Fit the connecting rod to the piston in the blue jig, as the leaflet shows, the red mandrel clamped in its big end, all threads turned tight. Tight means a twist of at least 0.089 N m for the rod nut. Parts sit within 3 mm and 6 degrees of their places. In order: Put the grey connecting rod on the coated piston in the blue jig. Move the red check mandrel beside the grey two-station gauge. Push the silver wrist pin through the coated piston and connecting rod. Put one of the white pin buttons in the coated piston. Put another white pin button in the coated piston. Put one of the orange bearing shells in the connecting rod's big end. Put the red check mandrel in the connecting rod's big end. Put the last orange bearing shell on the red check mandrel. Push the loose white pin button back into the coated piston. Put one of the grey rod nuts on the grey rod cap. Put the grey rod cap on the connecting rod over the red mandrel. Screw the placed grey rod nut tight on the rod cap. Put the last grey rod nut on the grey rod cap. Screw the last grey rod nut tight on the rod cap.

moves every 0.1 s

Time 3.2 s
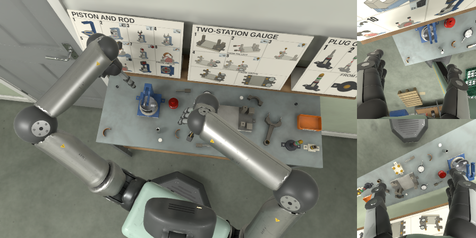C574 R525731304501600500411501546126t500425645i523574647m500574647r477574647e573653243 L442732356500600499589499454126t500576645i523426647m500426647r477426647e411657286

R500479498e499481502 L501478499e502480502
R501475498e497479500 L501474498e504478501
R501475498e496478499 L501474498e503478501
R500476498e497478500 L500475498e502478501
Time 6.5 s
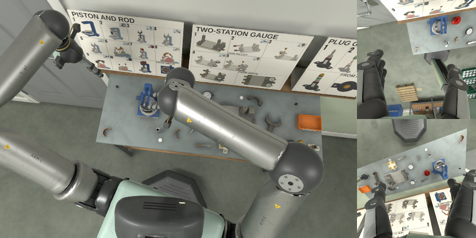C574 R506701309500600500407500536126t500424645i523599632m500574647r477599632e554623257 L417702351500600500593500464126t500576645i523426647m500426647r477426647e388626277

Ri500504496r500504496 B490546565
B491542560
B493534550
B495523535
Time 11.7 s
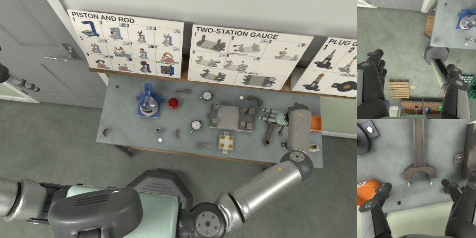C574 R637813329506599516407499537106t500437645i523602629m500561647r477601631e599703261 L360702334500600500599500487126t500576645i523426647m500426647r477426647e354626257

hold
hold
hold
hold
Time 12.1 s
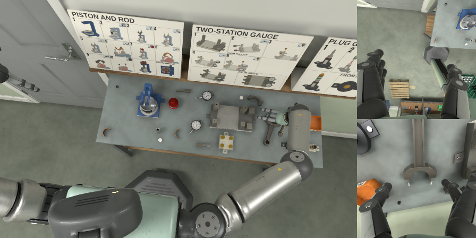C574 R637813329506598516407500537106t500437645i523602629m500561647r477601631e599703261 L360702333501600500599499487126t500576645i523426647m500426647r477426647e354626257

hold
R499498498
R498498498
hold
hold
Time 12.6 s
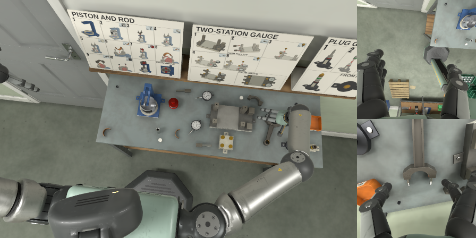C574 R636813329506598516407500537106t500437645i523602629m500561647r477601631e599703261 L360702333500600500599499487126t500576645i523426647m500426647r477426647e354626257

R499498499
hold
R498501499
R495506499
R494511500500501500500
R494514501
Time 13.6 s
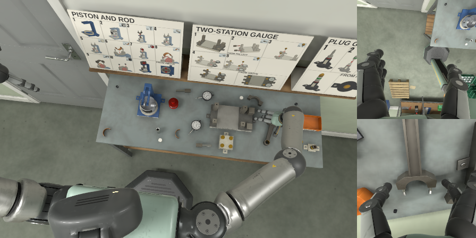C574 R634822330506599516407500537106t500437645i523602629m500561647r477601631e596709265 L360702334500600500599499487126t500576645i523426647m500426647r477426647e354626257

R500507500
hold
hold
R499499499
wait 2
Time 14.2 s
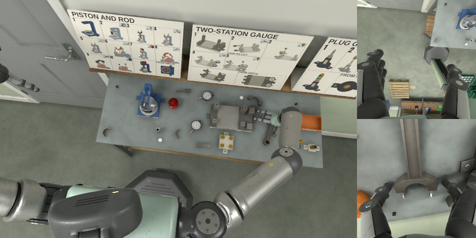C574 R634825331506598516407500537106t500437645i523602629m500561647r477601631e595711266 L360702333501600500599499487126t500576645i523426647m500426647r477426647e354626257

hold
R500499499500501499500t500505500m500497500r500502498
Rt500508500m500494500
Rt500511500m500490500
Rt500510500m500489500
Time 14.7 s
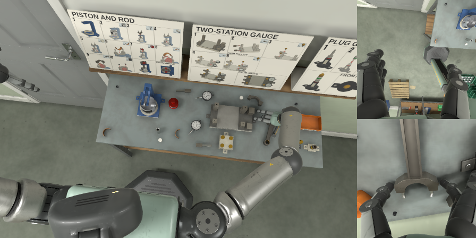C574 R635825331507598516408500538095t500443645i523602629m500556647r477600632e595711266 L360702333500600500599499487126t500576645i523426647m500426647r477426647e354626257

Rm500490500
Rt500505500m500495500
Rt500494500m500499500
Rt500505501i500498502m500483499r500501499
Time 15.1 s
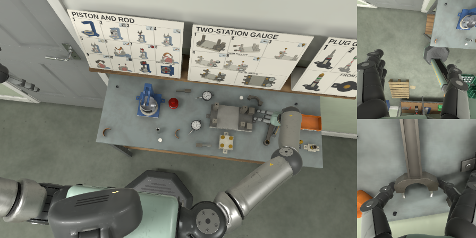C574 R635825331507598516408500538084t500448645i523602629m500549647r477600632e595711266 L360702333500600500599499487126t500576645i523426647m500426647r477426647e354626257

Rt500517500i500495504m500466495r500498501
Rt500528498i500494505m500455489r500495504
Rt500526498i500494505m500460491r500494505
Rt500528497i500494505m500460490r500495503
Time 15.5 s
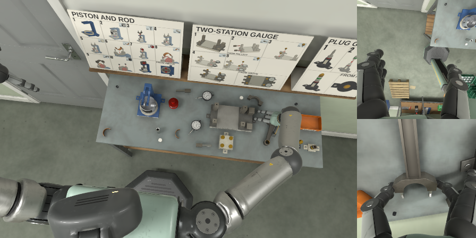C574 R634825331507598516408500538080t500448645i523598633m500545647r477594636e595711266 L360702333501600500599499487126t500576645i523426647m500426647r477426647e354626257

Rt500524498i500494505m500464492r500497502
R500498498500499500500t500521498i500493505m500469494r500498502
R499493497504496499500t500517499m500473496r500494503
R497487495509491499500t500515500m500476497r500496502
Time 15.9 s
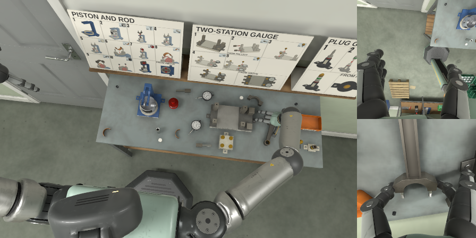C574 R634824331507598518407500536080t500448645i523590639m500545647r477590640e596710264 L360702334500600500599499487126t500576645i523426647m500426647r477426647e354626257

R496478493515486497500t500513500i500498501m500479498r500499501
R494473492519482496500t500512500i500498501m500481498
R491471491521481497500t500511500i500497501m500481498
R488471491521480498500t500512500i500496502m500480498
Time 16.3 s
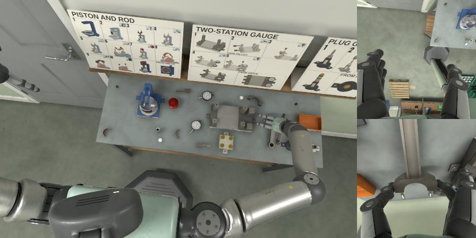C574 R632815328504590543401498513081t500447645i523587641m500546647r477586642e607703241 L360702333500600500599500487126t500576645i523426647m500426647r477426647e354626257

R485473490521480499500t500513500i500496502m500479498
R483476490521480501500i500495503m500479497
R482477489522480502500i500495502
R480479488522480504500
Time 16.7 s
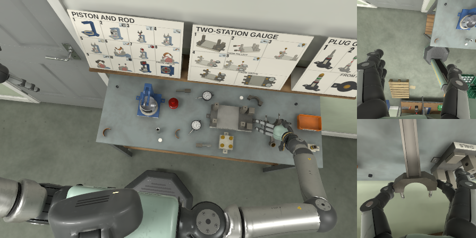C574 R625805324487573567401498483080t500447645i523582644m500545647r477587641e609701224 L360702333500600500599499487126t500576645i523426647m500426647r477426647e354626257

R478480487521480506500
R476481487520480507500t500512500i500498501m500480498
R475481487520481508500
R475482488519482509500
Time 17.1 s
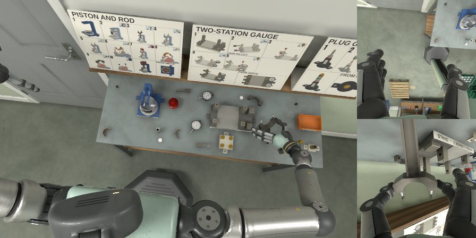C574 R616798320463551578409498458081t500447645i523579644m500545647r477587641e609704222 L360702333500600500599500487126t500576645i523426647m500426647r477426647e354626258

R477485489516483509500t500519499i500501500m500472495r500502498
R480487491513486509500t500529497m500459490
R481487492511487508500t500532496m500454487e485549518
R483489494509490507500i500499500r500503498
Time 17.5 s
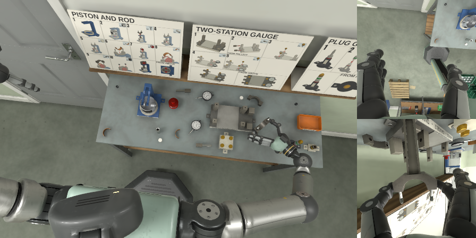C574 R606792316437526574423498436079t500448645i523580645m500545647r477585643e605720230 L360702334500600500599500487126t500576645i523426647m500426647r477426647e354626257

R486492495507493505500t500532496i500499500
R489494495506494505500
R491495495505494504500
R493496495505495504500
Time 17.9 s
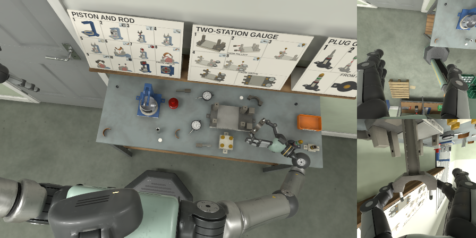C574 R601791314428515568431498428079t500448645i523579645m500545647r477586642e598736231 L360702333500600500599500487126t500576645i523426647m500426647r477426647e354626257

R493493497505495505500
R490493497505494506500
R486491496508490509500t500531497i500499500m500456488e489517499
R482491494510487511500
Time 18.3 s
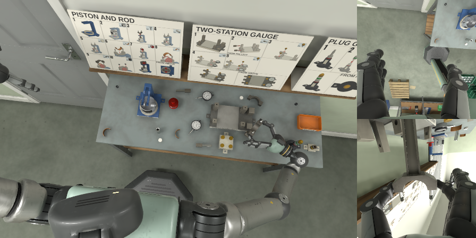C574 R597788312420502561439498420079t500448645i523578645m500545647r477586642e593743229 L360702333500600500599500487126t500576645i523426647m500426647r477426647e354626257

R482491494509487511500
R484492495508489510500e488511514
R489493497505493507500t500530497m500457489e493505510
R495495498502497503500e499502506
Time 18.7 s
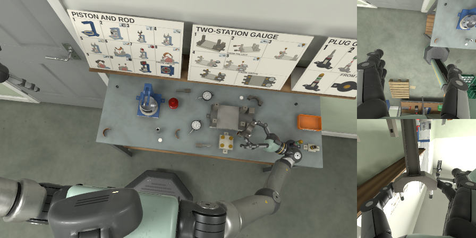C574 R591786310413483546453499412079t500448645i523578645m500545647r477586642e588749233 L360702334500600500599500487126t500576645i523426647m500426647r477426647e354626257

R499497499501499500500e500500503
Re500499502
hold
hold
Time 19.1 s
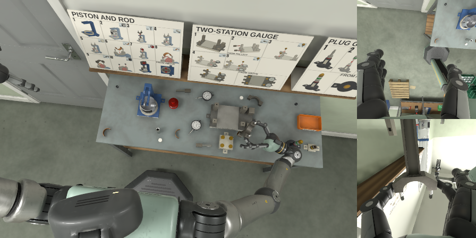C574 R591785310413483545454500411079t500448645i523578645m500545647r477586642e588749233 L360702333500600500599500487126t500576645i523426647m500426647r477426647e354626257

R497497499
R492494500e505496491
R484491501e511491483
R471485502
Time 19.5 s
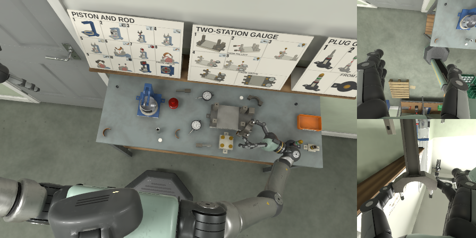C574 R587784311412483545454500411079t500448645i523578645m500545647r477586642e590747229 L360702334500600500599499487126t500576645i523426647m500426647r477426647e354626257

R460480503500500499500
R452476504
R447473504e527453496
R445472504e524451500
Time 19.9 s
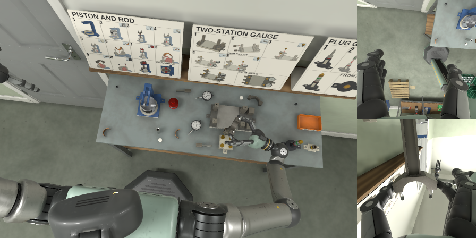C574 R568775313412484546454500411079t500448645i523578645m500545647r477586642e601732223 L360702333500600500599500487126t500576645i523426647m500426647r477426647e354626257

R445473504500500499500e518456501
R445474503
R444473503499500498500
R443476505
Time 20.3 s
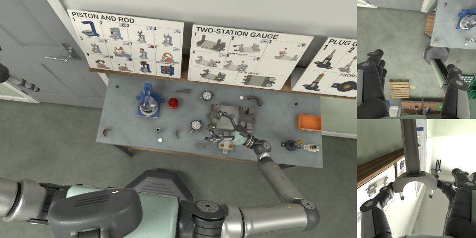C574 R544765315412486546453499412079t500448645i523578645m500545647r477586642e607716223 L360702334500600500599500487126t500576645i523426647m500426647r477426647e354626258

R441480508500499498500
R440488511
R441496514500499499500
R442504517500500499500
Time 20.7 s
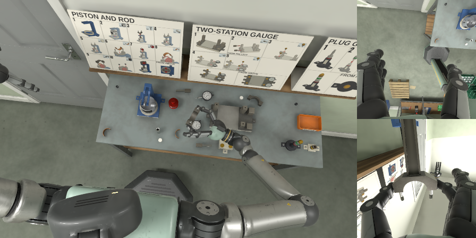C574 R522761319412488546454500411079t500448645i523578645m500545647r477586642e606719228 L360702333500600500599500487126t500576645i523426647m500426647r477426647e354626258

R442509518500500499500
R443511519500500499500e481530533
R443512519500500499500
R443512519500500499500
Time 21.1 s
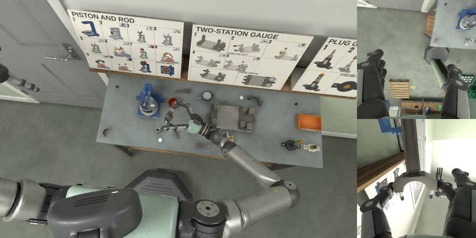C574 R494767328412490546454500411079t500448645i523578645m500545647r477586642e598732241 L360702334500600500599500487126t500576645i523426647m500426647r477426647e354626257

R443512518499500499500
R448510517
R454509515500500499500
R466506511500500499500
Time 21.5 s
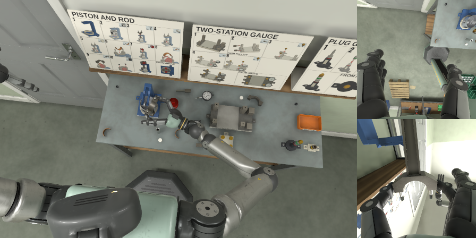C574 R472773336411491545454500411079t500448645i523578645m500545647r477587642e585744253 L360702334501600500599499487126t500576645i523426647m500426647r477426647e354626257

R477503507
R489500503
hold
hold
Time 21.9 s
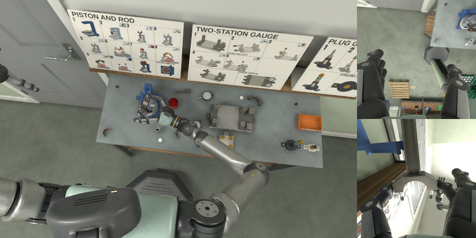C574 R466774338411492545454500411079t500448645i523578645m500545647r477587642e581747256 L360702334501600500599499487126t500576645i523426647m500426647r477426647e354626257

hold
hold
R501498499
R502498498
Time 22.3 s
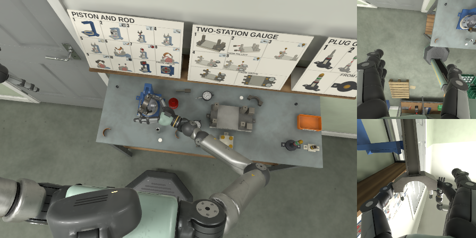C574 R466774338411492545454500411079t500448645i523578645m500545647r477587642e581747256 L360702334501600500599499487126t500576645i523426647m500426647r477426647e354626257

hold
hold
hold
R497497500499500498500
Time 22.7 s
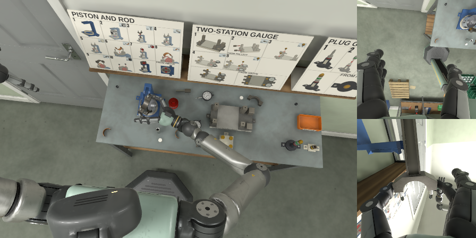C574 R466774338411492545454500411079t500448645i523578645m500545647r477587642e581747256 L360702334501600500599499487126t500576645i523426647m500426647r477426647e354626257

R494497502499499497500
R496497502
R499498501
R501497501500500500500
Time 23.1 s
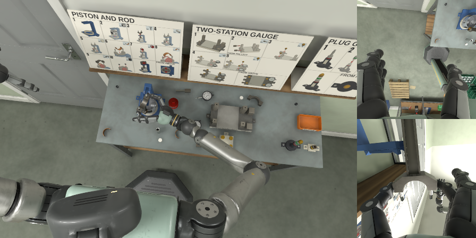C574 R464774339411495545455500411079t500448645i523578645m500545647r477587642e581746258 L360702334501600500599499487126t500576645i523426647m500426647r477426647e354626257

R501497501
R501498501
R500498501
R499498500
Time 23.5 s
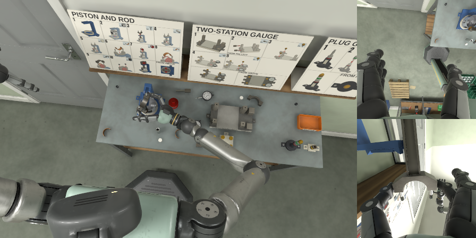C574 R465774340411495545455500411079t500448645i523578645m500545647r477587641e580746259 L360702334501600500599499487126t500576645i523426647m500426647r477426647e354626257

R498498500e499499505
R498498500e498499505
R498498500e498500503
R498498499
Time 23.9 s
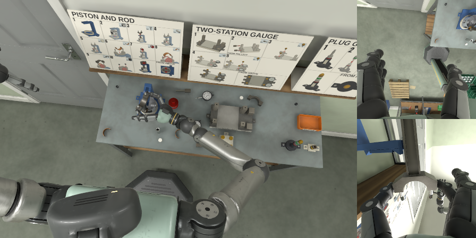C574 R464774341411495545455500411079t500448645i523578645m500545647r477587641e580746260 L360702334501600500599499487126t500576645i523426647m500426647r477426647e354626257

R498498499
R499497500500499500500
R501497501500498500500
R502498501500497501500
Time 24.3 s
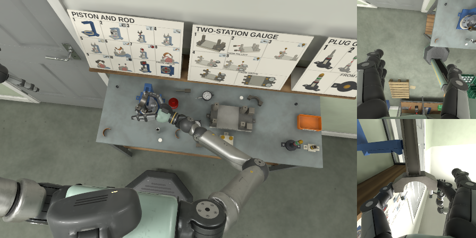C574 R463774341410496543457500410079t500448645i523578645m500545647r477587641e579745261 L360702333501600500599499487126t500576645i523426647m500426647r477426647e354626257

R501498501500496501500
R501498501501493500500
R502498502501491500500
R503498503500490500500
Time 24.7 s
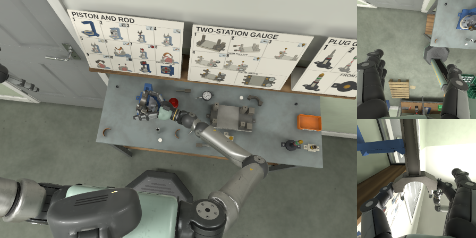C574 R463774342407495536464500407079t500448645i523578645m500545647r477587641e578744264 L360702334501600500599499487126t500576645i523426647m500426647r477426647e354626257

R503498503500489500500
R503498503501489500500
R502498504501489500500
R502498503500490500500
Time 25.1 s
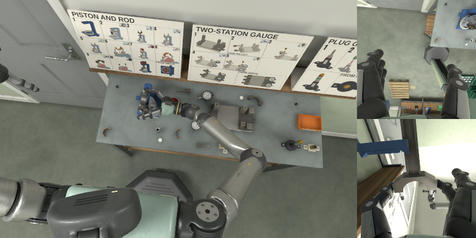C574 R464774344402495521479500402079t500448645i523578645m500545647r477587641e576740270 L360702334501600500599499487126t500576645i523426647m500426647r477426647e354626257

R501498503500492500500
hold
hold
hold
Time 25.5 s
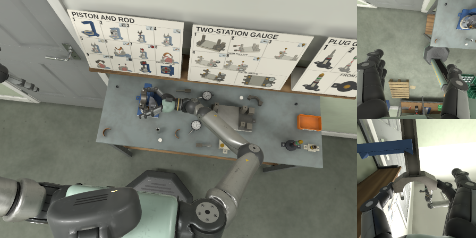C574 R464774345401495512488499401079t500448645i523578645m500545647r477587641e574739274 L360702334501600500599499487126t500576645i523426647m500426647r477426647e354626257

hold
hold
hold
R501498505500500499500
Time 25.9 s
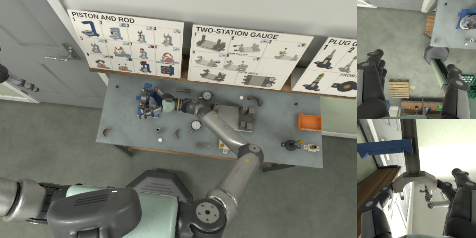C574 R465774345401495512488499401079t500448645i523578645m500545647r477587641e574739274 L360702334501600500599499487126t500576645i523426647m500426647r477426647e354626257

R501498510500501498500
R501501513501501498500
R501507514
R501510512500500499500
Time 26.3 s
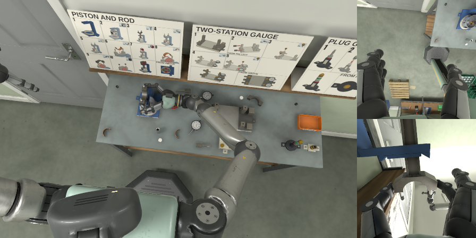C574 R465776352401498513487500401079t500448645i523578645m500545647r477587641e571738277 L360702334501600500599499487126t500576645i523426647m500426647r477426647e354626257

R502513508
R501513503
R501513499
R500510498
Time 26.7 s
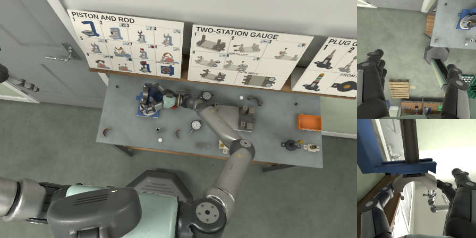C574 R465782353401498512488500401079t500448645i523578645m500545647r477587641e566740279 L360702334501600500599499487126t500576645i523426647m500426647r477426647e354626257

R501508498500501500500
R500506498
R500504499
R500501499
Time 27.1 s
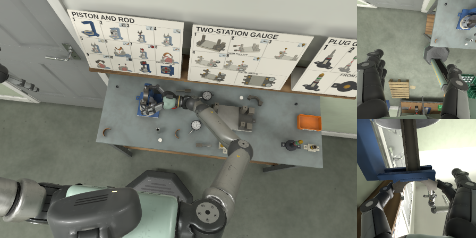C574 R465786353401498513487500401079t500448645i523578645m500545647r477587641e565742279 L360702333501600500599499487126t500576645i523426647m500426647r477426647e354626257

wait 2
R500500499t500515500m500477497r500501499
Rt500499500m500500501r500501500
Rm500501500
Rr500501499
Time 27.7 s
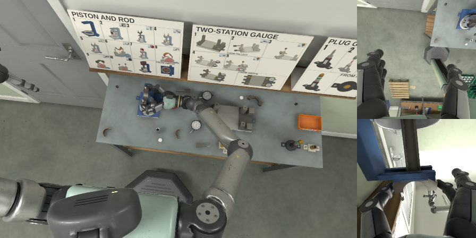C574 R465786353401498513487500401084t500446645i523578645m500547647r477586642e565742279 L360702333501600500599499487126t500576645i523426647m500426647r477426647e354626257

Rt500499500
Ri500502499m500501500
Rt500495500i500503499m500505500r500503499
Rt500489500i500514493m500513500r500509494
Rt500487500i500517491m500514500r500511492
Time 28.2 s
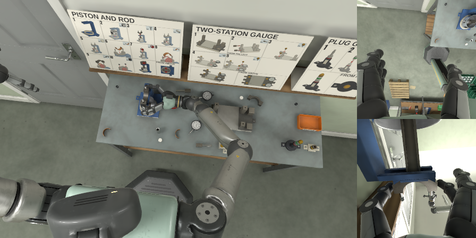C574 R465786353401498513487500401093t500442645i523582643m500552647r477590639e564742279 L360702333501600500599499487126t500576645i523426647m500426647r477426647e354626257

Rt500492500i500516490m500510500r500510493
Rt500497500i500511492r500507494
Rt500501500m500501500r500507494
Rt500502500
